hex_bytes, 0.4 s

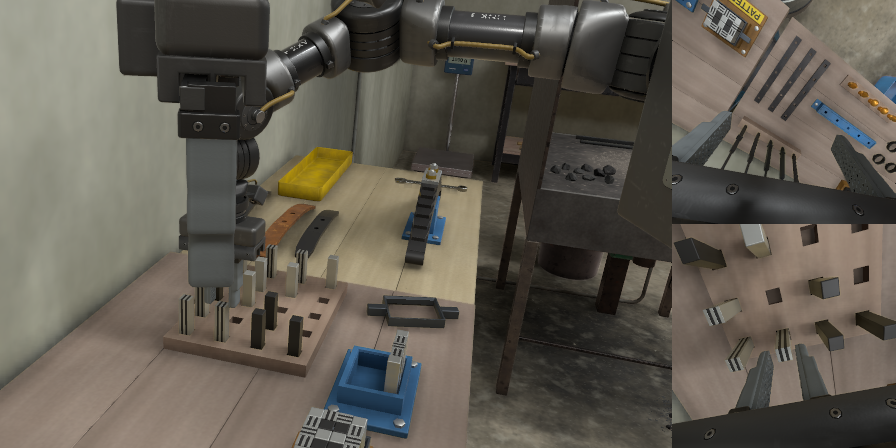R -131 445 820, 1 100 -1, 97 -1 -23, 26. L -59 130 333, 0 100 0, 16 0 -99, 110. Base. Camera 537, 3 36 93, 100 -8 0

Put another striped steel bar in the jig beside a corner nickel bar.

8017F9825800800800C3C800800800800800800000800800800
